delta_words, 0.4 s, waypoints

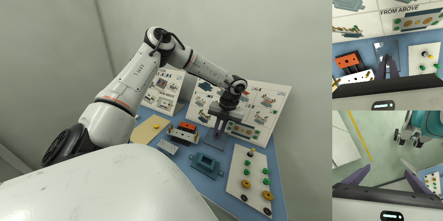R 365 186 -251, 0 100 0, -46 0 89, 128. L 252 402 392, 0 100 0, 84 0 -55, 11. Base. Head 63 33. Camera 443, 0 55 84, 100 0 0

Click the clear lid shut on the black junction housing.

R right 0 L left 21 up 77 away 9 ccw 3 close 11 B500500500
